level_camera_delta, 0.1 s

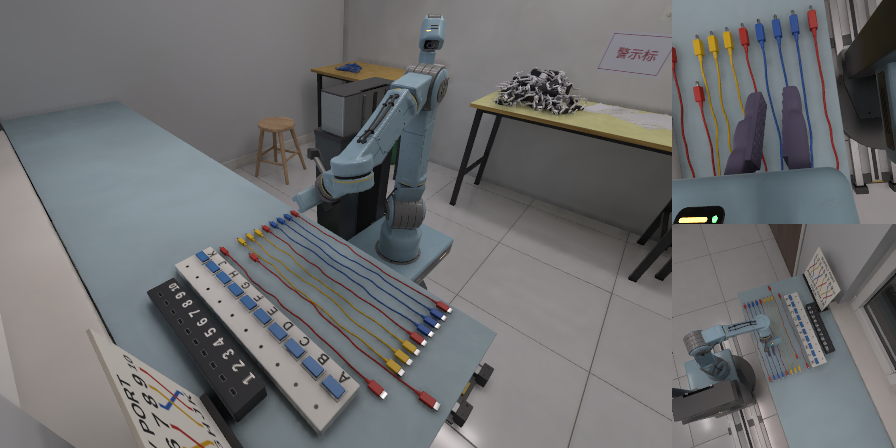R -62 425 660, -52 69 51, 69 -1 72, 15. Base. Camera 555, 1 60 80, 100 -2 0

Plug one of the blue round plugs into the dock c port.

R455517509505500506500 B500500500
